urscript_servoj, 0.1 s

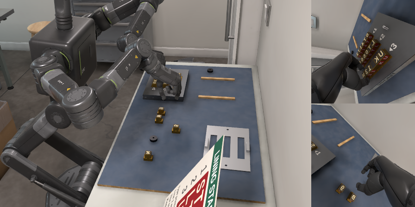R joints 101 50 -81 123 67 -82 64, 466 -146 988, 0 0 -100, 99 17 0, 17, tips 15 24 125, 15 70 126, 7 44 75, -10 40 66, -21 39 60. L joints 122 21 -114 135 70 -100 103, 370 135 930, 2 47 -88, -100 0 -2, 9, tips 15 -29 125, 16 -61 126, 7 -45 62, -10 -43 56, -22 -41 51. Torso joints 233. Base. Camera 639 -1216 1670, -18 82 -55, 98 18 -5
servoj([1.7641, 0.8643, -1.4182, 2.1401, 1.1687, -1.4377, 1.1164]) # right
rq_move(209) # right
set_thumb([0.015, 0.024, 0.125]) # right
set_index([0.015, 0.070, 0.126]) # right
set_middle([0.007, 0.044, 0.075]) # right
set_ring([-0.010, 0.040, 0.066]) # right
set_little([-0.021, 0.039, 0.060]) # right
servoj([2.1252, 0.3642, -1.9874, 2.3591, 1.2168, -1.7455, 1.7897]) # left
rq_move(231) # left
set_thumb([0.015, -0.029, 0.125]) # left
set_index([0.016, -0.061, 0.126]) # left
set_middle([0.007, -0.045, 0.062]) # left
set_ring([-0.010, -0.043, 0.056]) # left
set_little([-0.022, -0.041, 0.051]) # left
set_torso([0.233])
set_base([0.000, 0.000, 0.0000])

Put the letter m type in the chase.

rq_move(211) # right
set_index([0.015, 0.069, 0.126]) # right
set_middle([0.006, 0.043, 0.074]) # right
servoj([2.1258, 0.3646, -1.9871, 2.3586, 1.2176, -1.7451, 1.7887]) # left
rq_move(227) # left
set_thumb([0.015, -0.028, 0.125]) # left
set_index([0.016, -0.062, 0.125]) # left
set_ring([-0.011, -0.042, 0.056]) # left
set_little([-0.021, -0.041, 0.052]) # left
set_base([0.000, 0.000, 0.0003])
